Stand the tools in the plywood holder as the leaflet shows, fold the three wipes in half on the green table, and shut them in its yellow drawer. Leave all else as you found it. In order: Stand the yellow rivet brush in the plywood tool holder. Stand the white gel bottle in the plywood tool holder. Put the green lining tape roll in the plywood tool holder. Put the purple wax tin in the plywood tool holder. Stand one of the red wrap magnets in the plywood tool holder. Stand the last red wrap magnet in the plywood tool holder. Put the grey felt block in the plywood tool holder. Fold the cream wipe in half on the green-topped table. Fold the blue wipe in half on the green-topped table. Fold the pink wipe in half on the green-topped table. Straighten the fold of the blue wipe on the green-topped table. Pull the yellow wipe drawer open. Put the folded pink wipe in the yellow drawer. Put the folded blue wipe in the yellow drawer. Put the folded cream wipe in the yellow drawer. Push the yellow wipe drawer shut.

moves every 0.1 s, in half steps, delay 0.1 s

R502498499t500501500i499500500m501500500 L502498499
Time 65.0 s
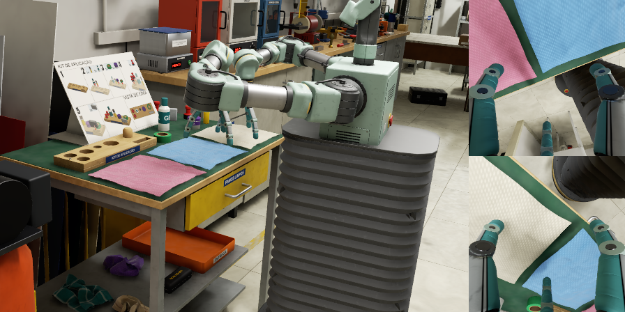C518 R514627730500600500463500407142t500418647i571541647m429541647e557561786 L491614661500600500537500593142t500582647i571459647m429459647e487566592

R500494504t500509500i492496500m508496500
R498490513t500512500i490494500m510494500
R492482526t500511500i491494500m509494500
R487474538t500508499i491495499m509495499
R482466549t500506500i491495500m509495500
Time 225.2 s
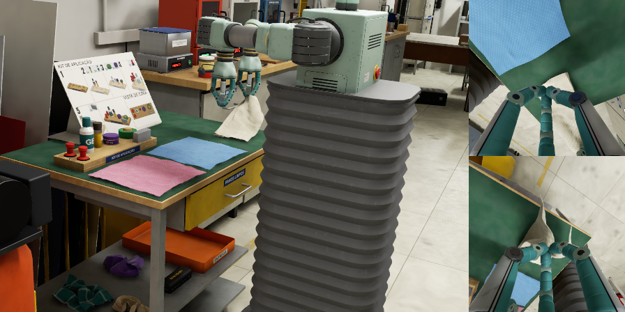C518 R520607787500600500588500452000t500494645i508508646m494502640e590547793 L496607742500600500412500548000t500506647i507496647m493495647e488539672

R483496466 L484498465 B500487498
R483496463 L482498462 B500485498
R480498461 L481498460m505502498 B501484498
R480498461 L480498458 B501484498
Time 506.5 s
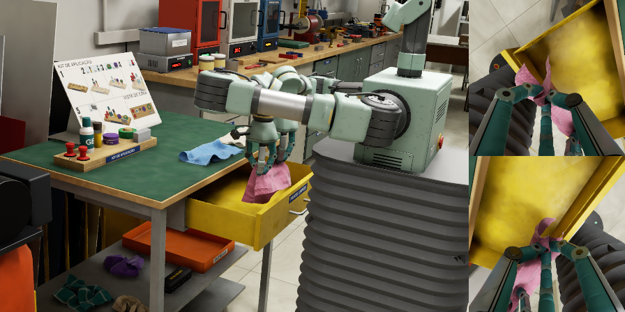C518 R543630661501600500589500454003t500491647i509506647m492503647e576586720 L526630628499600500412500547004t500500645i513492642m487491647e494562567

R502550499e513546499 L500550500
R498548501e513544499 L497550502
R493548504e513540499 L493548504
R486546508e509526499 L488546507
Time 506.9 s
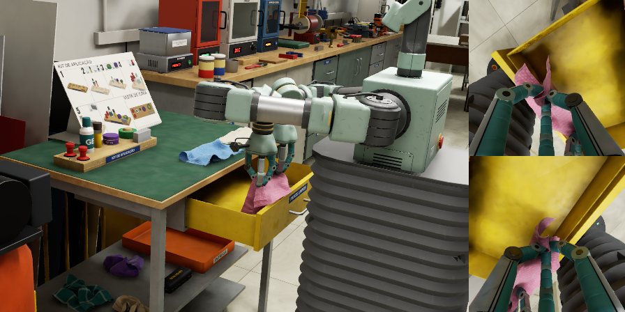C518 R543639661501600500589500454003t500491647i509506647m492503647e578593720 L526639628500600500412500547004t500500645i513492642m487491647e494568567

R481544511502500503500e507516500 L483544510502500503500
R477542513e505508501 L477542513
R476540514503500505500e505508501 L473538513503500505500
R474538515503500505500 L473538513503500505500
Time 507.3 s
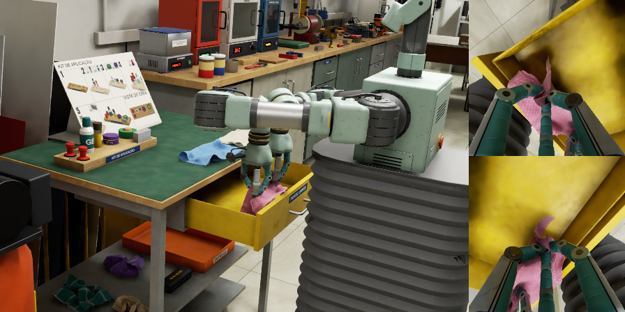C518 R540647662500600501589501454003t500491647i509506647m492503647e579596719 L523647630499600500412499547004t500500645i513492642m487491647e494573568

R471538514504500507500 L471538514504500507500
R471536514502502508500e501508497 L474538515
R471538514502502508500e499504498 L471536514504500507500
R474538515 L473538513
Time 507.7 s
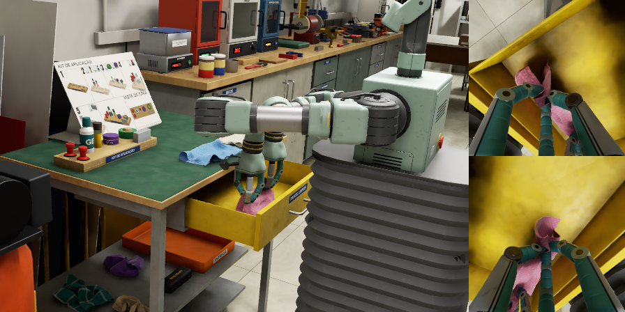C518 R535654665497600502589504454003t500491647i509506647m492503647e580598719 L518654633496600502412495547004t500500645i513492642m487491647e494577569

R472536516503500505500 L473538513504502507500
R472536516504500507500 L472536516
R471534517504500507500 L471534517503500505500
R471534517504500507500e498510492 L471534517503500505500
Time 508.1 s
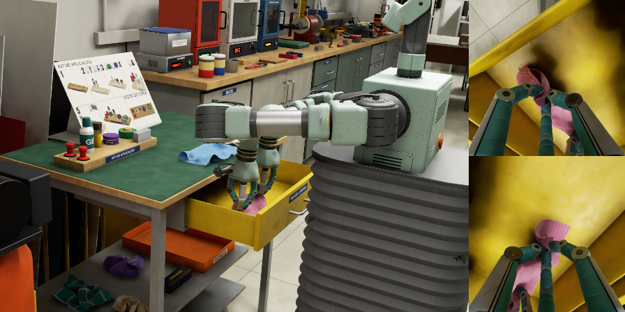C518 R530660668493600504588507453003t500491647i509506647m492503647e580600719 L513660635493600504412492547004t500500645i513492642m487491647e495581570

R470530515503500505500e493502492 L470530515504500507500
R470526515503500505500e492498493 L470528515
R473522513503502505500 L473522513503500505500
R477518513 L477518513
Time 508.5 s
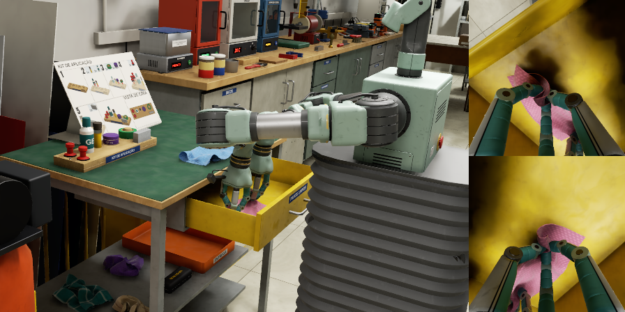C518 R524667671490599506588511453003t500491647i509506647m492503647e579601717 L507667638490599505412488547004t500500645i513492642m487491647e496585571

R483512510502500503500 L483512510502500503500
R488508507 L488508507
R493504504501500502500 L493504504
L498500501501500502500
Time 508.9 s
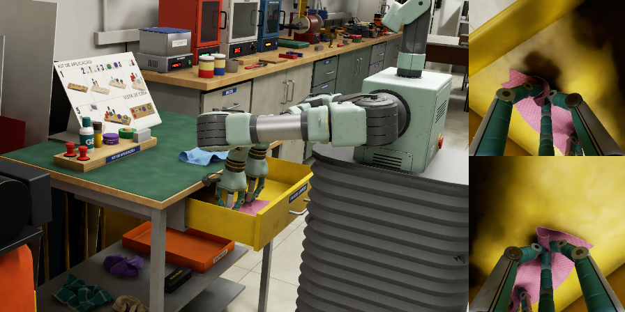C518 R521669673489599507587513453003t500491647i509506647m492503647e578601717 L504669640488599506413487547004t500500645i513492642m487491647e496587572

hold
hold
hold
hold
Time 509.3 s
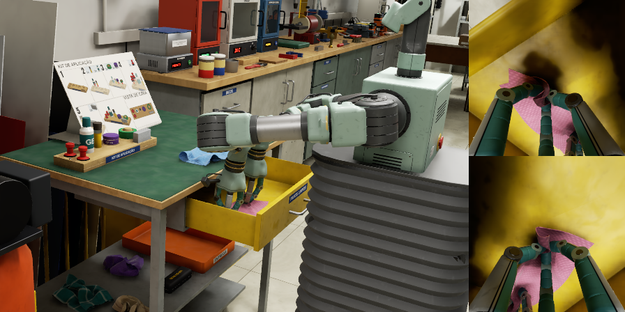C518 R521669673488599507587514453003t500491647i509506647m492503647e578602716 L503669640488599506413486547004t500500645i513492642m487491647e496587572

L500498500
R500498500 L498496501
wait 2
L500498500
hold
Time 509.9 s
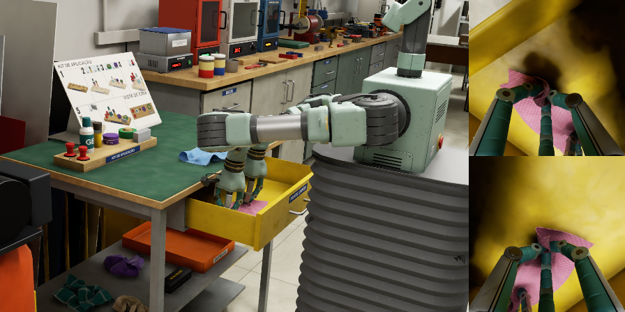C518 R521669673488599507587513453003t500491647i509506647m492503647e578602716 L503669641488599507413486547004t500500645i513492642m487491647e496587572

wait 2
Rt500517490i480487485m522489485 Lt500487491i490506495m523515485
Rt500503495i493495493m507497493 Lt500503498i498501500m510507493
Rt500487499i509504499m491507499 Lt500521501i508496504m494498499
Rt500482500i515508500m484511500 Lt500525501i511493505m489494500
Rt500481502i517509502m482512502 Lt500526501i513492504m487491501
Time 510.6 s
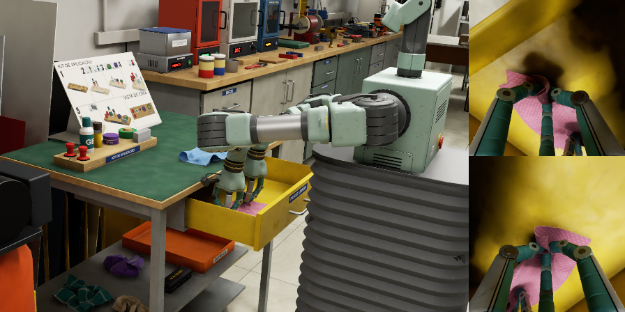C518 R521669673488599507587514453011t500485645i512507645m489505644e578602716 L503670641488599506413486547014t500511645i516491644m486493645e496587572

Rt500490501i511506501m489507501 Lt500513501i507496502m491494501
Rt500497500i504502500 Lt500504500i502499500m496498500
Rt500501500 Lm499500500
Ri499500500 Lt500498499i497502499m503502499
Lt500495499i493504498m508505498
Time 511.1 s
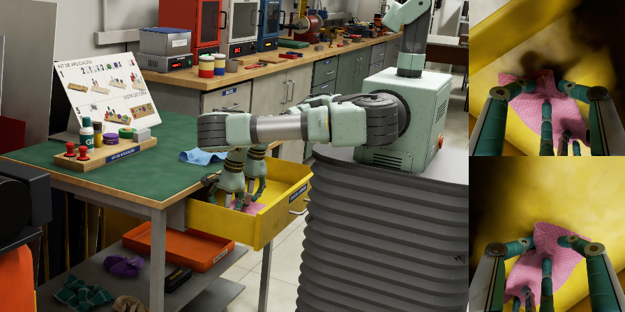C518 R521669673488599507587514453041t500472647i525514646m475514646e578602716 L503669641488599506413486547041t500529646i524486646m475486646e496587572

Rt500503499i497498499m503499499 Lt500492498i489506496m512507496
Rt500506498i493496498m507496498
Rt500507498i492495498m508495498 Li495503499m504502499
Rt500504499i495497499m505497499 Lt500499500i500500501m500500501
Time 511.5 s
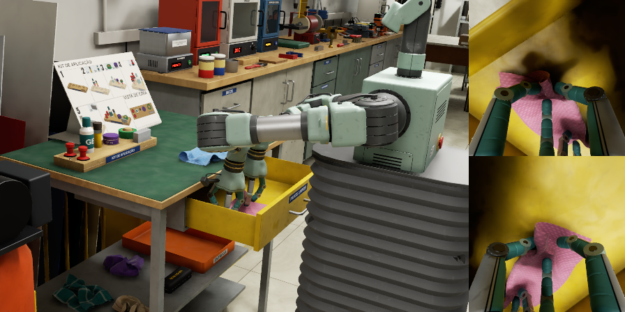C518 R521669673488599507587514453035t500475646i522513645m478513645e578602716 L503669641488599506413486547022t500522644i515491643m485491643e496587572

Rt500495502i505503502m495502502 Lt500501501i502499502m497499502
Li503498502m497498502
R503496501 L502496499
R504494500t500498500 L503494498t500501501i502499501m498499501
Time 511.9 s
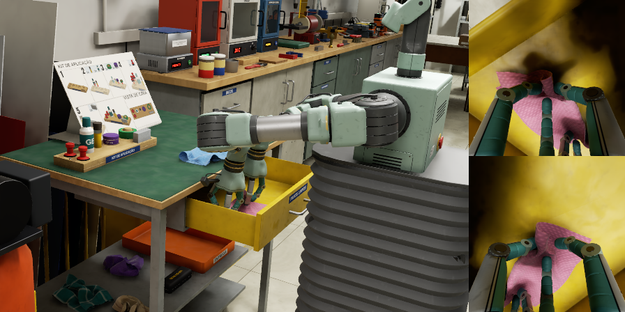C518 R521669673488599507587514453037t500473647i523513646m477513646e578602716 L503669641488599506413486547023t500522645i516491645m484491645e496587572

R506490499m499501500 L506490499499500498500
R507486496499500498500 L510488497t500501501i501499501m499499501
R509484495 L511484496498500497500i501499501
R513480495498500497500 L514482492498500497500
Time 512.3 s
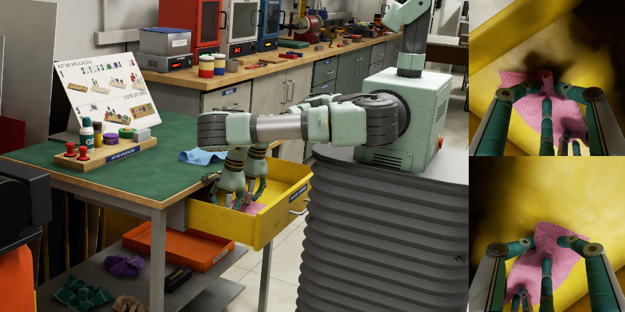C518 R521669673488599507587513453039t500472646i524514647m476514646e578601717 L503669641488599506413487547026t500523646i517490646m483490646e496586572

R517478493498500497500 L514480492498500497500
R518478492498500497500 L516478491498500497500
R522478490497500495500 L518478492497500495500t500505500i506497500m494497500
R522478490 L519478489
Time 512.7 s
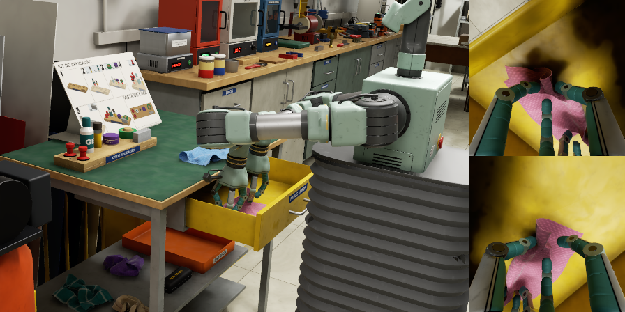C518 R523666672490599506588511453040t500472646i524514647m476514646e579599718 L506666640490599505412489547027t500523646i518489646m482489646e496584572

R521478488497500495500 L519480489497500495500
R521480488 L517480490
R519482489498500497500 L516482491499500494500
R517486490498500497500 L516484491
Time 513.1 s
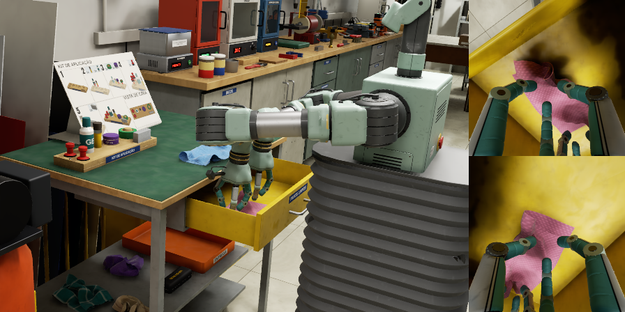C518 R527662670493600504588508453040t500472646i524514647m476514646e579598719 L509663638493600504412492547039t500528646i524486646m477486646e495583571

R514488492 L512486493498500497500
R510490494498500497500 L510488494
R507492496
hold
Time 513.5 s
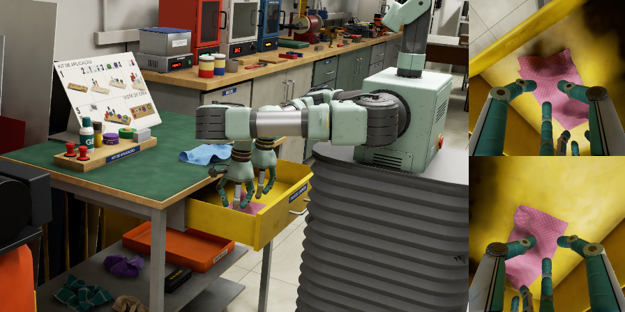C518 R529661669495600503588506453040t500472646i524514647m476514646e579597719 L511661637495600503412494547039t500528646i524486646m476486646e495581571

hold
hold
R501506497 L501506497499500498500
R497514495499500498500 L501514497498500497500
R494524494497500495500 L499524494497500495500
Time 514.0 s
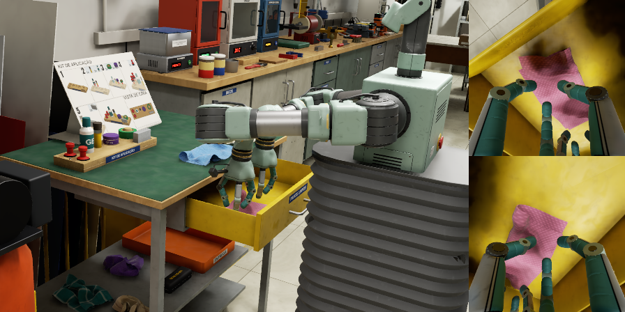C518 R529661668496600503588505453040t500472646i524514647m476514646e579597719 L511661636496600502412495547039t500528646i524486646m476486646e495582570

R492528493494500494500 L499528494498502492500
R492528493 L498528492
R493524492497500495500 L498524492497500495500
L500514496498500497500
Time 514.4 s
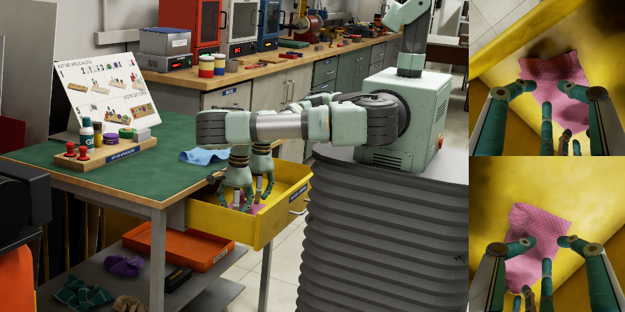C518 R528666667498600500588501453040t500472646i524514647m476514646e578600717 L511666636499600501412499548039t500528646i524486646m476486646e495585570

R498506497 L501506497
hold
R502498499
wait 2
R502502499 L502502499
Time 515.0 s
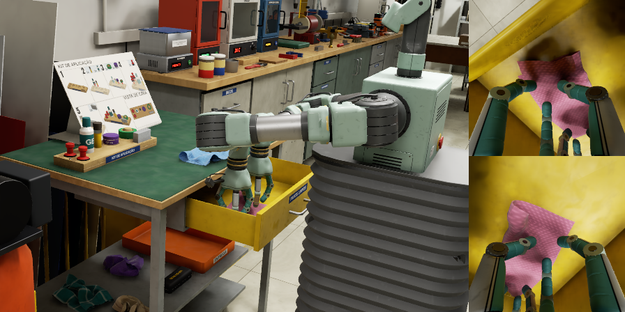C518 R528667667500600500588500453040t500472646i524514647m476514646e577601716 L510667635501600500412501548039t500528646i524486646m476486646e495586570

R502510499 L502510499
R502518499 L502516499
R502520499 L502518499
R502518499 L502516499
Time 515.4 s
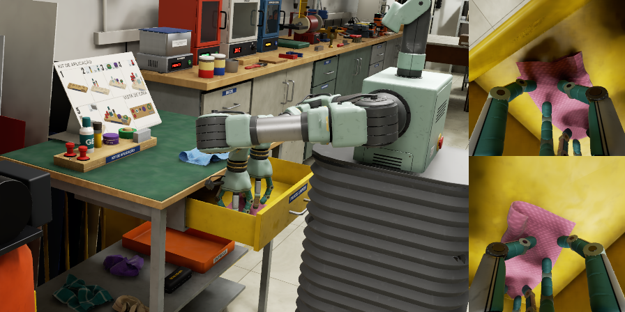C518 R527669667500600500588500453040t500472646i524514647m476514646e578602716 L510669635501600500412501548039t500528646i524486646m476486646e496587570

R502514499 L502514499
R502510499 L502510499
R502506499 L502506499
L502504499
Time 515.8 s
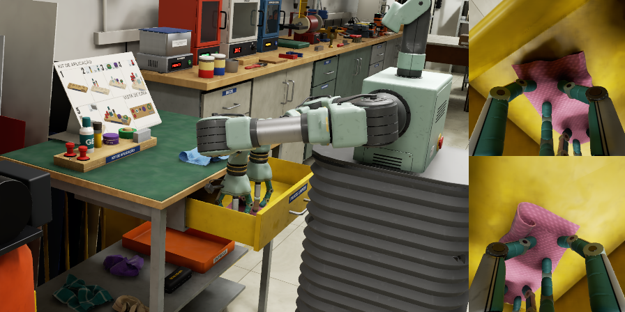C518 R527672667500600500588500453040t500472646i524514647m476514646e578604715 L510672635501600500412501548039t500528646i524486646m476486646e496589570

L502504499
R503502501
R504500502 L504502502i501499501m499499501
R506500506 L506502503
R508500509m500500501 L510502506
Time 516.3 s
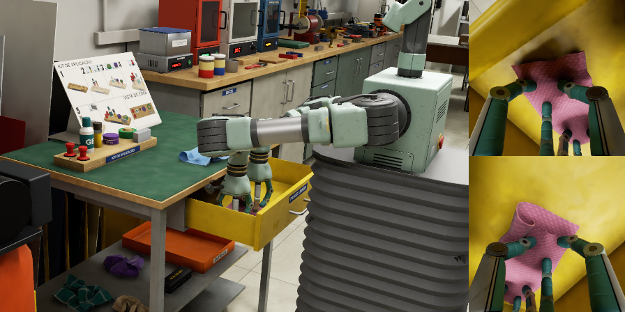C518 R528672667500600500588500453039t500472646i523514646m476514646e578604715 L511672635501600500412501548039t500528646i524487646m477486646e496589571

R510502513 L514500508t500500501
R512502516i502500501 L519500510m498499501
R514502517 L522500510i500498501
R515500519i503501501m501501500 L523502512
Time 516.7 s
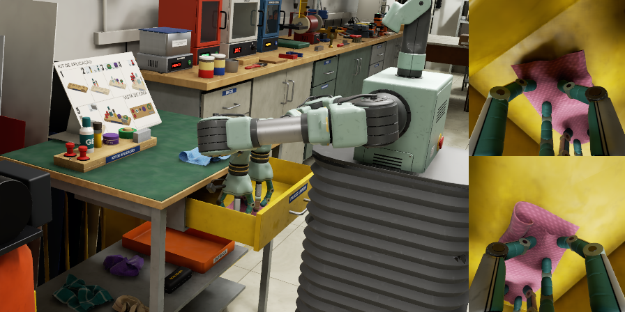C518 R528672669500600500588500453039t500472646i523514646m475514647e579604716 L512672636501600500412500548039t500528647i525487646m477486646e496589572

R515502519 L520502511m498499501
R513502518 L519502510
R511502515 L516502507
R509500511i503501501 L515500505
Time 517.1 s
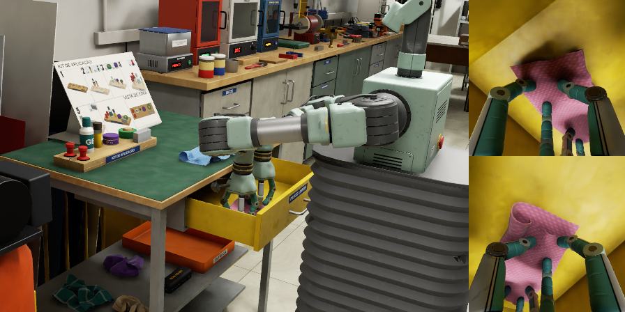C518 R530672672500600500588500453039t500472646i523514646m476514647e582603719 L515672638500600500412500548039t500528647i524486647m476486647e497590574

Lt500500499
R505502504 L508502502m498499500
Ri503501501
hold
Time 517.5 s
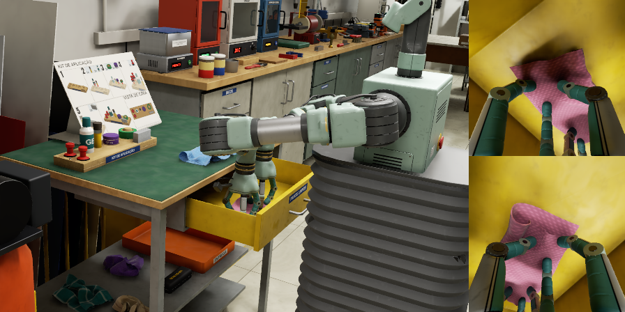C518 R531672673500600500588500453039t500472646i524514646m476514647e583603720 L516672639501600500412501548039t500528646i524486647m476486647e497590576

hold
L502498499
L502494499i501500501
L503486498m499499501
Ri504502501m499500500 L504480495503500501500
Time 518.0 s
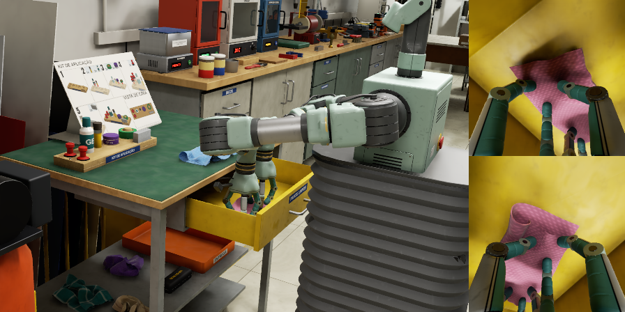C518 R531672673500600500588500453039t500472646i524514646m476514647e583603720 L517672640501600500412501548040t500528646i524486647m475486647e497590576

L508476491510500501500m501500500
L514478488517500502500i500500499
Rm500499500 L521484481524498502500
L524490477526498501500
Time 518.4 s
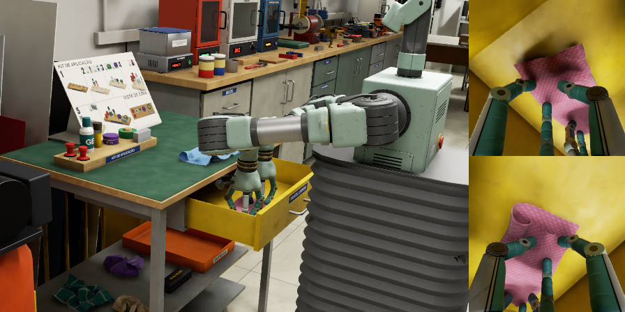C518 R531672673500600500588500453040t500472646i525514646m476514646e583603720 L518668638500600506412497548041t500528646i525486647m475486647e496589572

L522498478523498500500
Ri503501502 L517504486516500500500
L511508491
Ri502501502 L505508497
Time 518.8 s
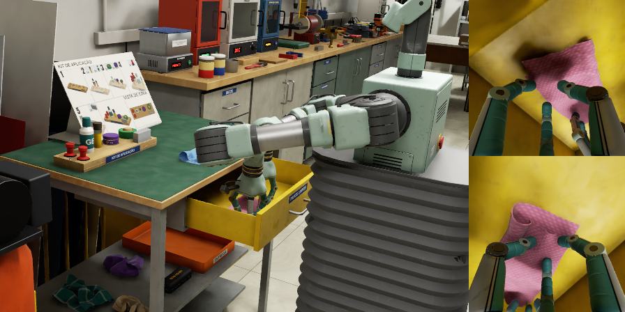C518 R531672673500600500588500453040t500472646i525514646m476514646e583603720 L521668636499598518412491546041t500528646i525486646m475486647e496592563

L503506498
hold
L502500499
Rm500500501
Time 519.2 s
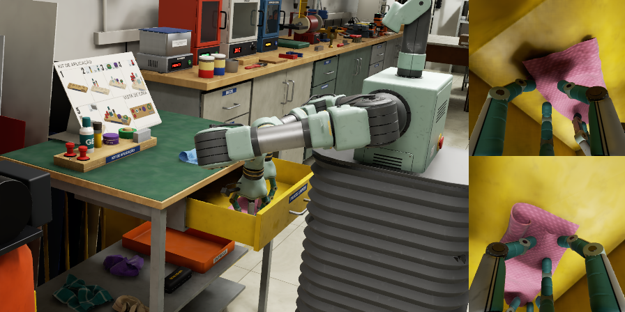C518 R531672673500600500588500453040t500472646i524514647m476514647e583603720 L522670635499598519412491546041t500528646i525486646m475486647e496594562

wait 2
L500500500
L500504500
Rm499500500 L501506502
Ri502501501 L503508501
L503508501
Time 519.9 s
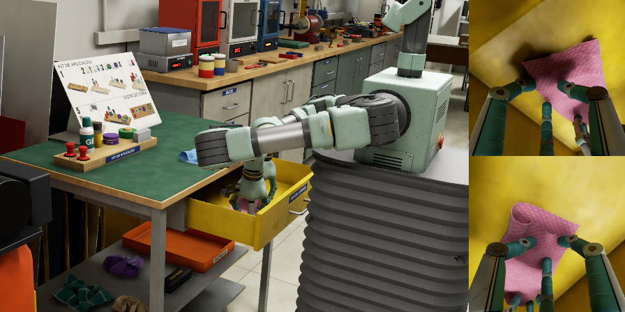C518 R531672673500600500588500453040t500472646i524514647m476514647e583603720 L521671635500598519412491546041t500528646i525486646m475486647e496594562

L502506499
Ri502502500m499500500 L500506500i500500501
L500504500
hold
